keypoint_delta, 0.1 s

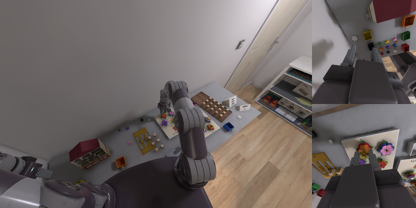R 65 781 566, 0 100 -1, 86 1 51, 29. L -500 574 79, 0 100 0, 100 0 2, 48. Base. Head -17 50. Camera 866, 0 76 64, 100 0 0

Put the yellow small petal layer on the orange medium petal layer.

R503510497505500503497500498 L500500500 B500500500 E501500
